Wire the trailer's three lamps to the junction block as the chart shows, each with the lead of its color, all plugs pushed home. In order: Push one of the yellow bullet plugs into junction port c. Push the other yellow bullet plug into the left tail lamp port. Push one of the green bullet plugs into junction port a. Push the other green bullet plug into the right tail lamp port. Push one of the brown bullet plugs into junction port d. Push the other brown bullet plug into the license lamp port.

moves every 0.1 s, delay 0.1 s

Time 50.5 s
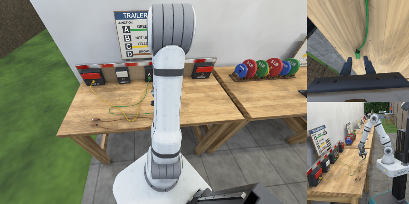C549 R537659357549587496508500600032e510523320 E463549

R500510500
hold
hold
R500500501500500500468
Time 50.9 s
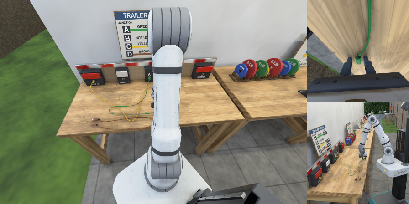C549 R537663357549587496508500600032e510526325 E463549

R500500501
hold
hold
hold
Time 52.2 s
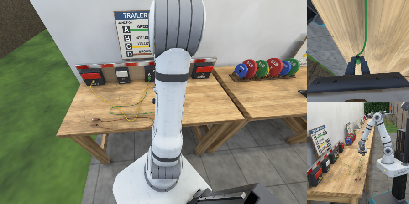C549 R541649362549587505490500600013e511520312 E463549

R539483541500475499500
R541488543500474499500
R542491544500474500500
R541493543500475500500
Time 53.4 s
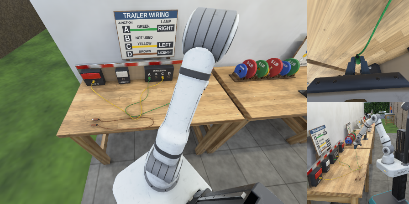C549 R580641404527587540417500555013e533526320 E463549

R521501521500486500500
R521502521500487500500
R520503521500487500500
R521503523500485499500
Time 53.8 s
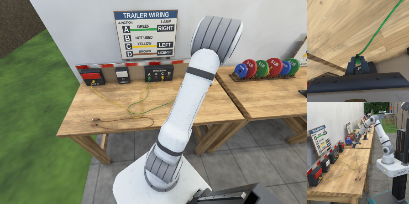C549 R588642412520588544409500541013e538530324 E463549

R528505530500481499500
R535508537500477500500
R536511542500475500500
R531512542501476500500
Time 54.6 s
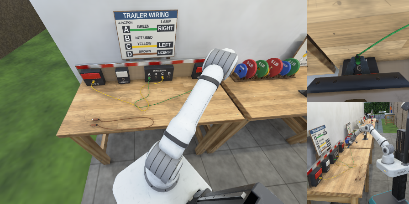C549 R609650442495588548400500490013e561558345 E463549

R500507513
hold
hold
hold
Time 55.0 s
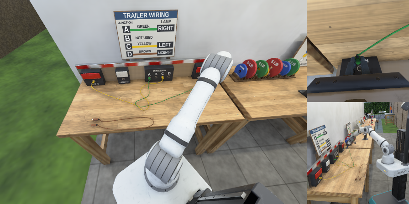C549 R609653447495588548401500490013e562564349 E463549

R499500507
R497499513
R496500515
R496499513
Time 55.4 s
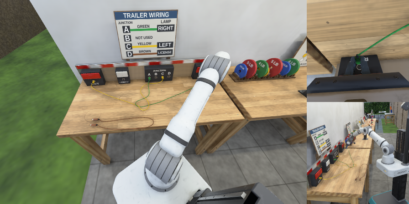C549 R608653450495588548401500490013e562566350 E463549

R498499511
R499500510
R499500510
R499500510
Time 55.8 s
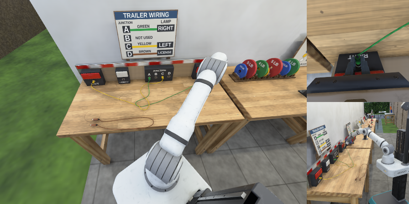C549 R607653455495588548401500490013e561570353 E463549

R499499510
R498499511
R499499510
hold
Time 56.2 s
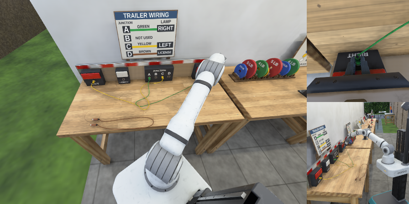C549 R607653458495588546401500490013e561574356 E463549

R499499506
R499499506502500500500
hold
R499499507
R499499508
hold
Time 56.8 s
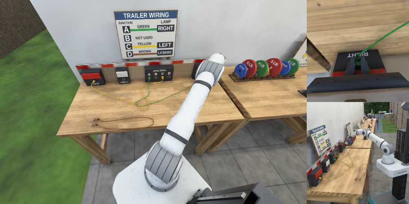C549 R607653458495588546401500490013e561575356 E463549

hold
R499499503
R499499499
R500499498
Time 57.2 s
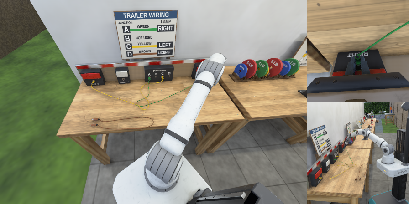C549 R607653457495588547401500490013e561574355 E463549

hold
hold
R500499499500500500519
R499499500
hold
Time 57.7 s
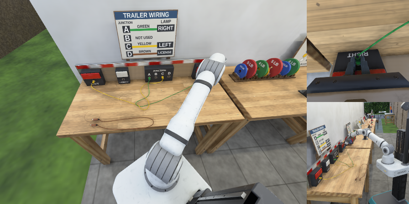C549 R607653457495588548401500490016e561573355 E463549

hold
hold
hold
hold
R500492492
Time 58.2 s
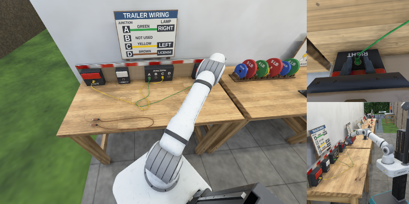C549 R607653457495588548401500490032e561573355 E463549

R498485483500499500500
R486479474500496500500
R471482469500493500500
R455488469500490500500
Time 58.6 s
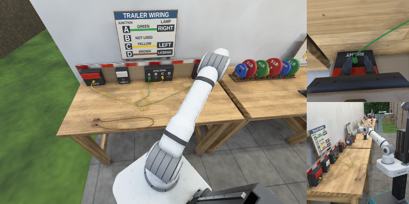C549 R601646447493587548401500485032e557559348 E463549

R446495470499488500500
R442499473499487500500
R441500473499487501500
R440499473499487501500
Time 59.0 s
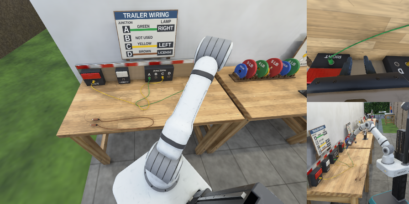C549 R577644435484588546406500467032e547544340 E463549

R441499473500487500500
R441499473500486500500
R441500472499486501500
R440500472499486501500
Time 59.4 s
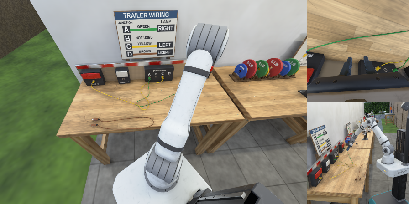C549 R555644425477587543413501452032e538536334 E463549

R440500473500486500500
R441500473500487500500
R442501472499487501500
R441501472499486501500
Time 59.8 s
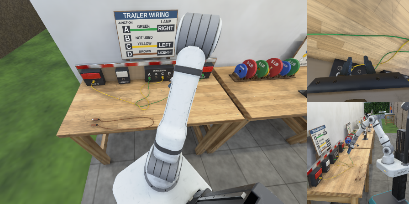C549 R527644411468588536425500434032e526527326 E463549

R441501473500486501500
R441501473500487500500
R442502472500487500500
R441502472500487501500
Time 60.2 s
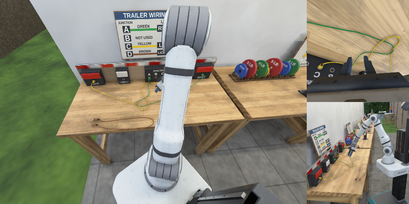C549 R502645399462588530440501420032e516523320 E463549

R442502472499487501500
R442502472499487501500
R441502473500487501500
R441503472500488501500
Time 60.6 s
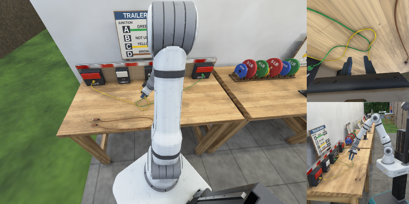C549 R477646387457588522456500410032e508522316 E463549

R441504472500488500500
R441503472500488500500
R442503472500487501500
R442503472500487501500
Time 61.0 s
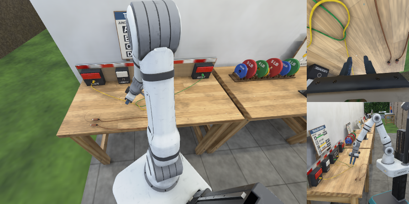C549 R452647374454588514472500404032e498521314 E463549

R441504473500487501500
R441504472499487501500
R442504472499487501500
R443503473500488501500
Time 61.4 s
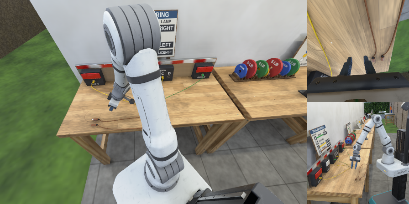C549 R431649363452588505489500401032e490523313 E463549

R446503474500488501500
R454503479500490501500
R465502484500493501500
R480500491499496500500
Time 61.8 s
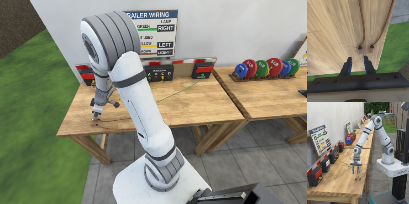C549 R410651353452588498505500400032e480526313 E463549

hold
hold
R500500501500500501500
hold
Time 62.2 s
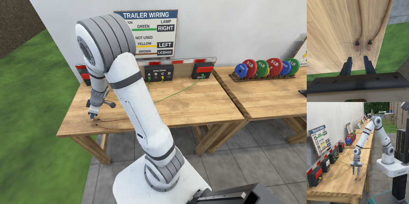C549 R407651352452587496507500400032e477527313 E463549

hold
R501508500500499500500
R502516499
R502521499500499500500
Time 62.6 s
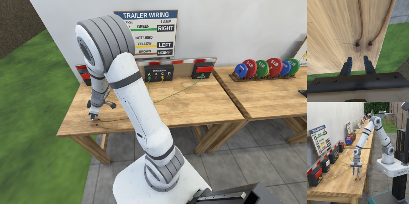C549 R407654351452587496508500400032e475528315 E463549

R502520499
R501519500
R501517500
R501510500
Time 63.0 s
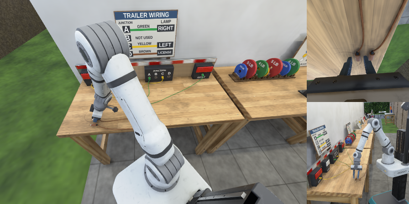C549 R408663351451587496508500400032e471532319 E463549

hold
hold
R500500500500500500467
hold
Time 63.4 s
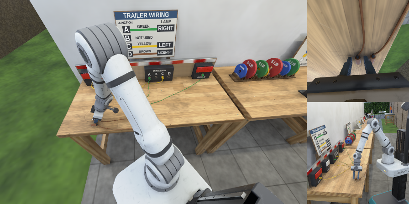C549 R408663351451587496508500400032e471532320 E463549

hold
hold
hold
hold
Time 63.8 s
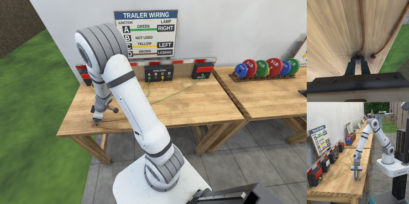C549 R408663351451587496508500400013e471532320 E463549

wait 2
R500489500
R502477501500502500500
R511465506500508500500
R521461513500515500500
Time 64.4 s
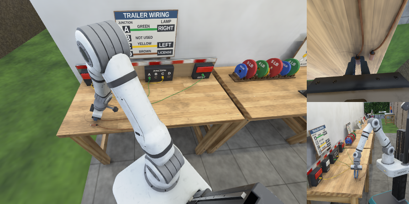C549 R409657352451587497506500400013e476528315 E463549

R535468523500518500500
R547481530500518500500
R554489534500517500500
R556493534500518499500
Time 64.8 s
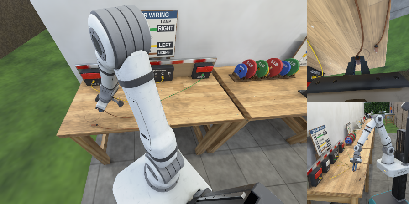C549 R422646361452587508483500401013e487522310 E463549

R556494533500518499500
R556495534501518499500
R556495534501519500500
R556496534500519500500
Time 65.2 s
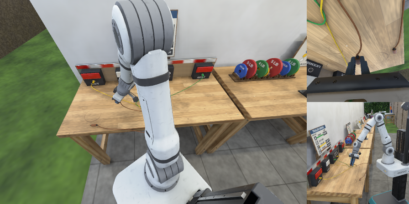C549 R446643375455587520458500409013e497520309 E463549

R556498533500519499500
R557500534500518499500
R557500534500518499500
R557501534500519499500
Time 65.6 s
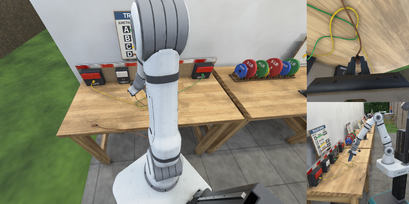C549 R469641389462587531435500424013e504520311 E463549

R557503534501519500500
R557504534501519500500
R557505533500519499500
R557506533500518499500
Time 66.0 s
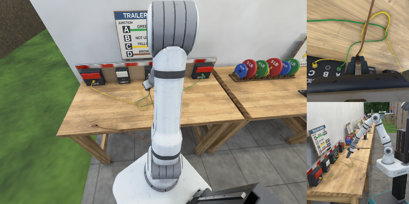C549 R493642403472587541417499444013e511522317 E463549

R557507533500518500500
R557508533500519500500
R555509534501519499500
R550510536501518499500
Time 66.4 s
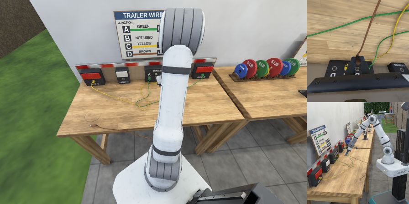C549 R517645417484587546405499469013e518527326 E463549

R539512537500513499500
R525515536500508500500
R512515531501504500500
R503513525
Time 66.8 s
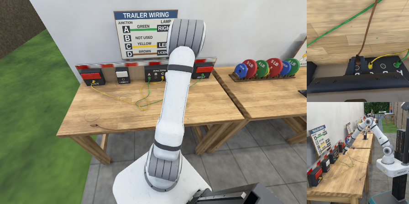C549 R535651434494587548401500489013e524537340 E463549

R499507514
R499502505500500500500
hold
R500500500
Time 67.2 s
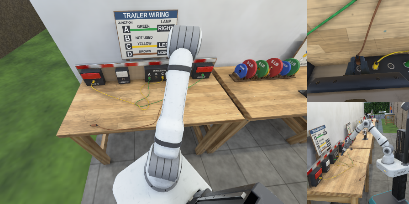C549 R535653439495587549401500489013e524539343 E463549

hold
hold
hold
R498498507499501500500
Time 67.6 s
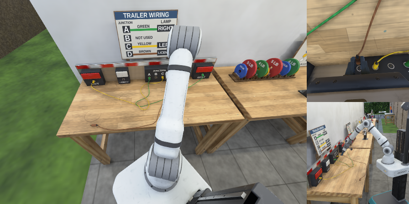C549 R535653439495587549401500489013e524539343 E463549

R497497514498501499500
R497498515
R498499513499500500500
R498499511
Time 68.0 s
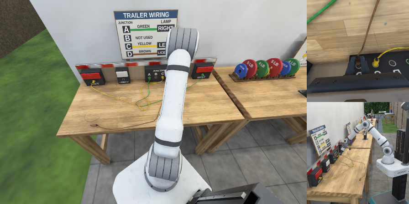C549 R534653444496588547401501490013e524541346 E463549

R498499511
R498500511
R499499511
R498498509
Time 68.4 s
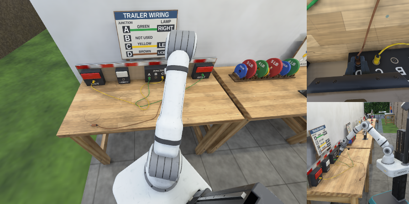C549 R534653449496589545400500490013e523544349 E463549

hold
R499499506
hold
R499498505
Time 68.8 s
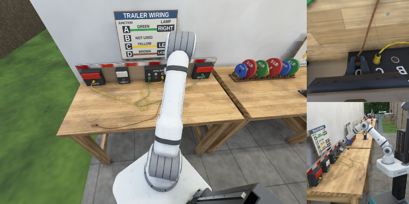C549 R533653449496589546400500490013e523545350 E463549

R499498506
R499498507
hold
hold
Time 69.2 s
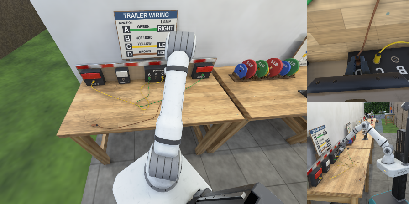C549 R533653450496589545400500490013e523545350 E463549

R499498503
R499499499
R500498498
hold
hold
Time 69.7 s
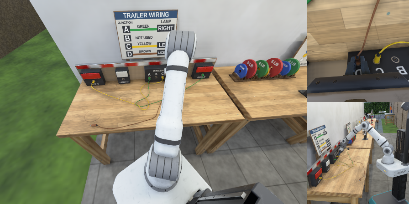C549 R534653449496588547400500490013e523544349 E463549

R499498499500500500519
R499498500
hold
hold
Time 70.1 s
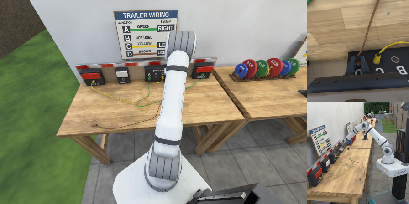C549 R533653449496588546400500490013e523544349 E463549

hold
hold
hold
hold
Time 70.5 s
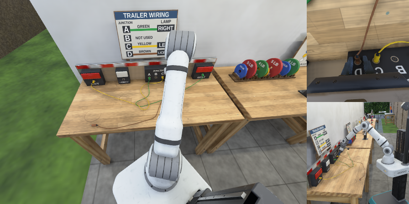C549 R533652449496588547400500490032e523544349 E463549

R500493492
R499486483500499500500
R490480473500496500500
R479481465500492500500
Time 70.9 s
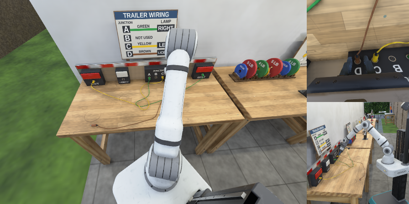C549 R533648445495588547401500489032e522538343 E463549

R465488462500488500500
R456495461500484500500
R451499462500483501500
R449499462500482501500
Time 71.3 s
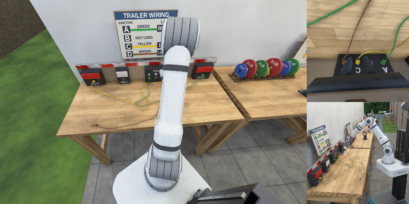C549 R517644428486588546405501470032e517529331 E463549

R449499461499481500500
R449500461499480500500
R449500461500480501500
R449501461500480501500
